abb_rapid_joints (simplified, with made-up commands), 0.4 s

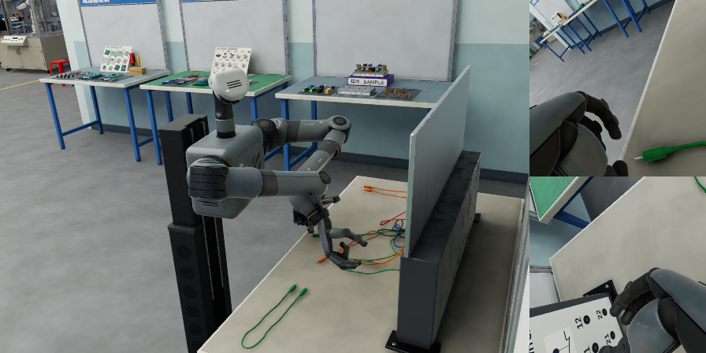R joints 102 84 -101 129 -128 73 54, 547 -238 204, 97 5 -24, -17 -55 -82, 37, tips 17 20 123, 26 73 124, 6 73 125, -13 40 67. L joints 75 53 -91 140 101 -99 -126, 275 137 35, 0 1 -100, 65 -76 -1, 13, tips 17 -25 108, 26 -67 109, 6 -43 75, -13 -40 66. Torso joints 661. Base. Camera 781 -1372 921, -37 85 -39, 92 38 -6
T_ROB_R: MoveAbsJ [101.6,83.6,-101.3,129.0,-127.9,73.2,54.2], v10, fine, tool0;
T_ROB_R: g_MoveTo 36.6;
T_ROB_R: Set_thumb [17.0,20.1,123.3];
T_ROB_R: Set_index [25.9,73.0,124.4];
T_ROB_R: Set_middle [5.6,73.3,124.5];
T_ROB_R: Set_ring [-13.1,40.4,67.0];
T_ROB_L: MoveAbsJ [74.8,53.3,-91.0,140.3,100.6,-98.8,-126.4], v10, fine, tool0;
T_ROB_L: g_MoveTo 13.5;
T_ROB_L: Set_thumb [17.4,-25.2,107.8];
T_ROB_L: Set_index [25.8,-67.1,108.6];
T_ROB_L: Set_middle [5.6,-43.4,74.9];
T_ROB_L: Set_ring [-13.1,-40.2,66.5];
Set_torso [660.9];
Set_base [0.0,0.0,0.0];

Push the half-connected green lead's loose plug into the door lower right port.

T_ROB_R: MoveAbsJ [101.7,83.5,-101.2,128.9,-127.7,73.2,54.1], v10, fine, tool0;
T_ROB_R: g_MoveTo 36.9;
T_ROB_R: Set_thumb [16.9,19.7,123.3];
T_ROB_R: Set_index [25.8,73.1,124.5];
T_ROB_R: Set_middle [5.6,73.5,123.9];
T_ROB_R: Set_ring [-13.1,40.4,67.3];
T_ROB_L: MoveAbsJ [74.7,53.4,-93.2,137.5,98.3,-97.6,-129.3], v50, fine, tool0;
T_ROB_L: g_MoveTo 13.8;
T_ROB_L: Set_thumb [17.2,-24.4,107.7];
T_ROB_L: Set_index [25.9,-66.7,108.6];
T_ROB_L: Set_middle [5.6,-43.4,74.4];
T_ROB_L: Set_ring [-13.4,-40.9,65.8];
Set_torso [659.7];
